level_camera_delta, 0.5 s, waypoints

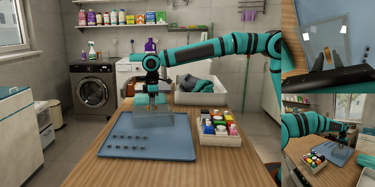R 46 388 1045, 0 100 0, 8 0 -100, 29. Base. Camera 1293, -1 29 96, 100 3 0

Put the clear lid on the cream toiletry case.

R500489500500500500471 B500500500
